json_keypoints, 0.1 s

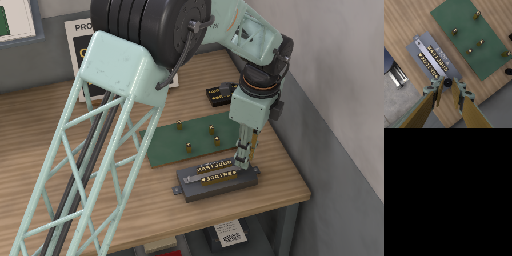R 841 83 72, -1 8 -100, 99 15 0, 23. Base. Camera 30 -366 1077, 57 43 -70, 59 -81 -1
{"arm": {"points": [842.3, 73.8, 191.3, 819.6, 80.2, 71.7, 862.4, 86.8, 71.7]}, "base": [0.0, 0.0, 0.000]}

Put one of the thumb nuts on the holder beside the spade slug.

{"arm": {"points": [842.4, 73.7, 186.3, 831.1, 82.0, 66.7, 850.9, 85.0, 66.7]}, "base": [0.0, 0.1, 0.000]}
